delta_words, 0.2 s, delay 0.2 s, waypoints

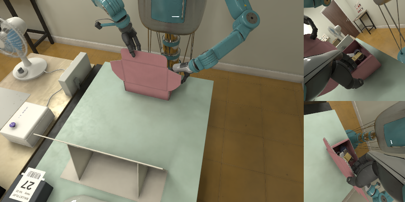R -91 577 742, 27 79 -56, 26 50 83, 21, tips 15 28 124, 21 65 125, 4 65 125. L 109 767 764, -14 99 4, 94 14 -31, 40, tips 15 -19 124, 21 -75 125, 4 -74 125. Base. Camera 850, -2 78 63, 100 3 0

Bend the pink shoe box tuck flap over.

R right 1 down 1 away 4 tipnear 4 tipleft 1 close 13t500506500i500492500m500492500 L right 2 down 5 tipright 1 close 1t500500500i501501500m500499500 B500500500
